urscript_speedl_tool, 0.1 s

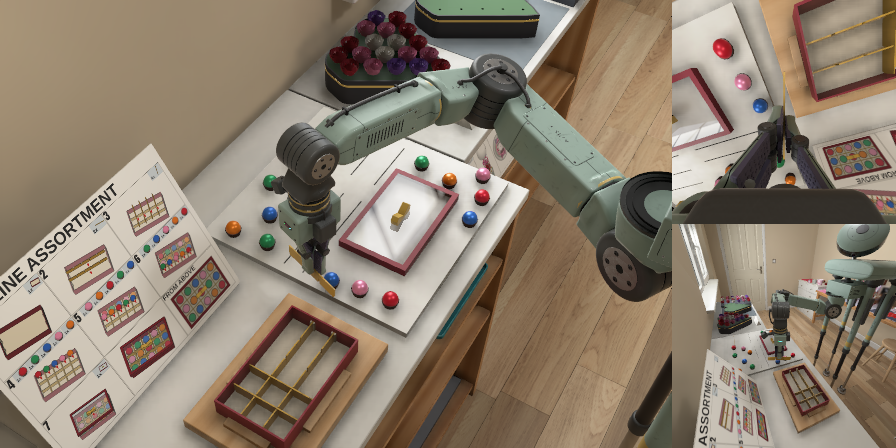R -39 1066 864, 0 100 0, -77 0 -63, 1. Base. Camera 1183, 0 75 66, 100 0 0

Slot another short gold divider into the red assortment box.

speedl(in_tool([0.131, 0.172, 0.000, 0.02, -0.01, -0.73]), a=5)
rq_move(255)
set_base([0.000, 0.000, 0.00])
